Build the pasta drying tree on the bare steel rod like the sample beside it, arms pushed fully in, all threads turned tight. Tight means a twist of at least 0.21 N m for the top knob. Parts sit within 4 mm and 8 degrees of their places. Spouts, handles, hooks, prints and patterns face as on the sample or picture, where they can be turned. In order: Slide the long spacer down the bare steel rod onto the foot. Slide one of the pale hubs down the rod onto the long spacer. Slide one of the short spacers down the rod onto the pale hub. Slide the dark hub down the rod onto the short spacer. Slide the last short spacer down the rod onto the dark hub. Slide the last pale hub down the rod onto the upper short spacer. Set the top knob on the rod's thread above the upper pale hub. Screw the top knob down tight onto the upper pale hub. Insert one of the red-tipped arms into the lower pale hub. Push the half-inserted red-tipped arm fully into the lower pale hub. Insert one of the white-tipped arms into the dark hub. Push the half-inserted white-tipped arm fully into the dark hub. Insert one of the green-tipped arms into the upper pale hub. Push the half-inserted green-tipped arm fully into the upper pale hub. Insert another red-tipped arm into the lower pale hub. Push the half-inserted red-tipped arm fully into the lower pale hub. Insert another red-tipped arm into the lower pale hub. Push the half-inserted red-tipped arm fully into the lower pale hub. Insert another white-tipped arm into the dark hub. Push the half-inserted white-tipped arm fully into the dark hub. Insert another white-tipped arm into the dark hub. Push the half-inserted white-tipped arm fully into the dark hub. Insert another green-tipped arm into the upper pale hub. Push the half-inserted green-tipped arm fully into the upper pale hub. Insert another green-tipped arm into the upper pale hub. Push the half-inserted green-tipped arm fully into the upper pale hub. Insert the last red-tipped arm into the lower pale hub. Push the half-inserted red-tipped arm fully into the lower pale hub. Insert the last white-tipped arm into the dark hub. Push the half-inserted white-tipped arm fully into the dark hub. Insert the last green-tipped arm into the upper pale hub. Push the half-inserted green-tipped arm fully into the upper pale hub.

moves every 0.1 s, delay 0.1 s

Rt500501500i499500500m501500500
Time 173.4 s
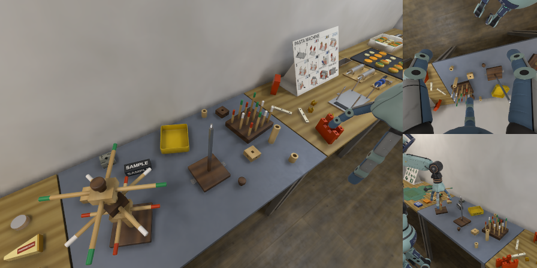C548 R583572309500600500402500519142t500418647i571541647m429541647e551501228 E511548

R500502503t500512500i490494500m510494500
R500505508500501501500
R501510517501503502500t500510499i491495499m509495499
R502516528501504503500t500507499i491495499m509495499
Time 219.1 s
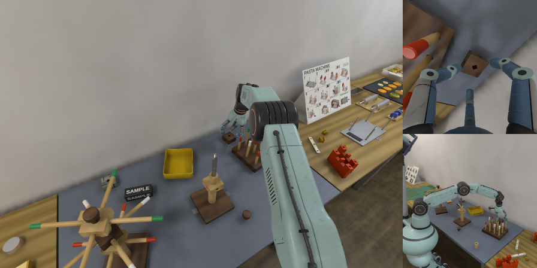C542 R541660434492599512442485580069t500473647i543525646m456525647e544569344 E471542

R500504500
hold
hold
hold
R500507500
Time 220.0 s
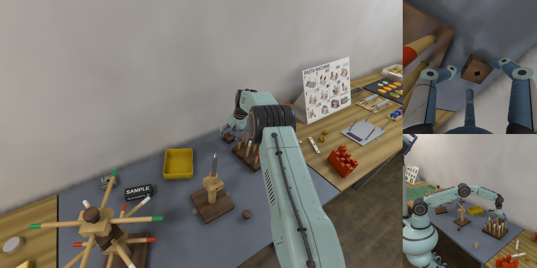C542 R542667434492599513442485580069t500473647i543525646m456525647e544573345 E471542

R500511500
hold
R500502500
hold
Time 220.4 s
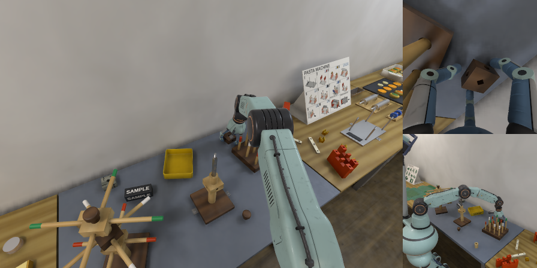C542 R542672434491599513442485580069t500473647i543525646m456525647e544576346 E471542

hold
Ri491494500m508495500
Ri486492501m514492501
Ri487492501m514492501
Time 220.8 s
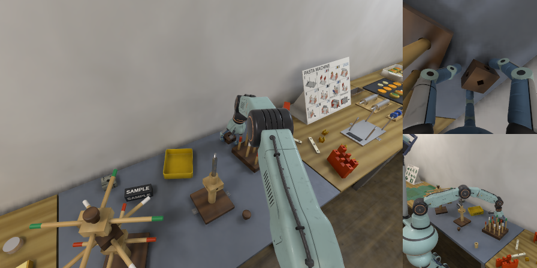C542 R542672434492599513442485580063t500473647i539523647m460523647e544576346 E471542

Ri487492500m513492500
Ri486492499m514492499
Ri485493499m515493499
Ri483496498m516495498
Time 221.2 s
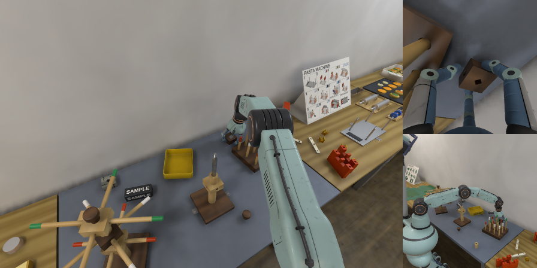C542 R542672434492599513442485580046t500473647i530514648m469514648e544576346 E471542

Rm515498497
Ri485499497
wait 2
R500494500
R500486500
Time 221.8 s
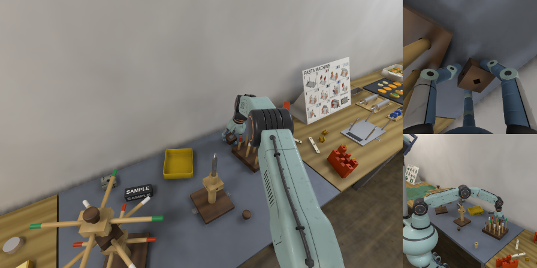C542 R542672434491599513442485580045t500473647i530513649m469513649e544576346 E471542

R499474500
R496464500500499500500
R490457496500496500500
R485454491500494500500
